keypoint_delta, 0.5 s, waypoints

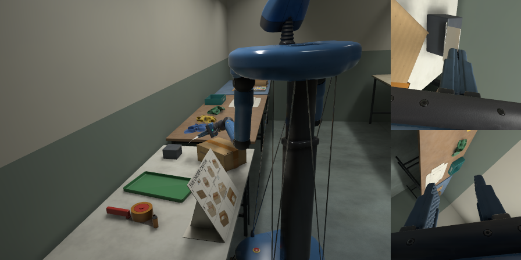R 669 360 2085, -45 47 76, -84 -52 -18, 50. L -13 668 1955, -89 43 16, -40 -90 17, 0. Base. Camera 850, -2 30 95, 100 7 0

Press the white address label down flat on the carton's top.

R375542506418502442489544444 L532503458499480521492473523 B500500500
